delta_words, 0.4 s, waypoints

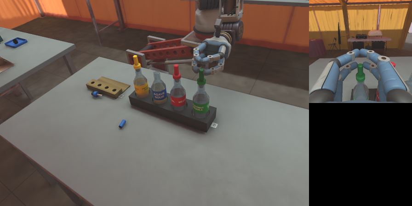R 97 347 545, -55 0 -83, -83 0 55, 0, tips 18 -8 146, 18 5 146, -18 12 146, -18 -15 146. Base. Camera 582, -9 66 75, 99 13 0

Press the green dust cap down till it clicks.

R down 1t500498499i500501499m500499499r500501499 B500500500
